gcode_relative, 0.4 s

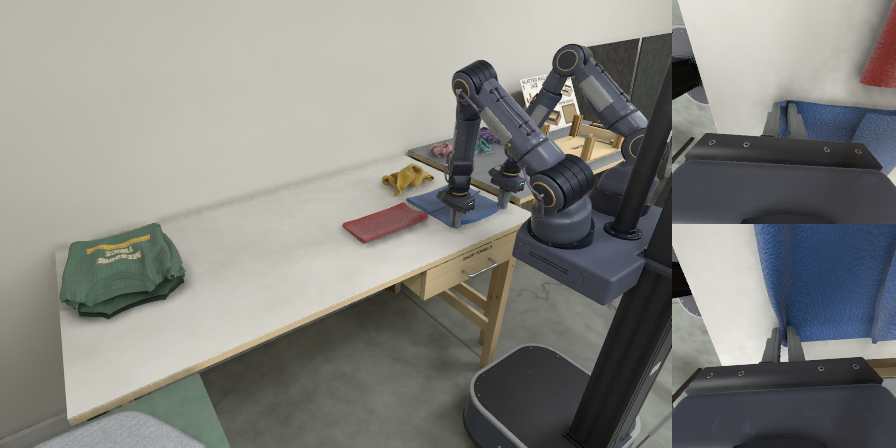R 422 -111 835, 1 5 -100, 100 1 1, 9. L 421 137 835, 1 -6 -100, 100 0 1, 10. Base. Camera -446 1163 1589, 74 -45 -50, -54 -84 -3

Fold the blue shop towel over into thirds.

T1 G91 G1 X4.9 Y0.8 Z0.0 A0.0 B0.0 C0.0 S6.4
T2 G91 G1 X4.2 Y-0.2 Z0.1 A0.0 B0.1 C0.0 S6.5
